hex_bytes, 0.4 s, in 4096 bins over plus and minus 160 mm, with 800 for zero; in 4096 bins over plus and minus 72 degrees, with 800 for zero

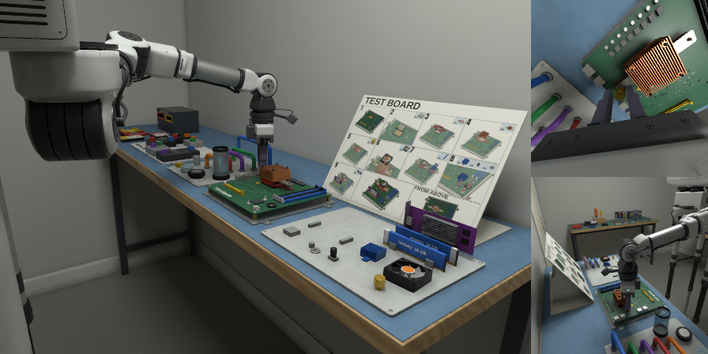R -7 291 1087, 0 100 0, 15 0 -99, 25. Base. Camera 353, 0 29 96, 100 -1 0

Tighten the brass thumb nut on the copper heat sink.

800800800800800800FFD800800800
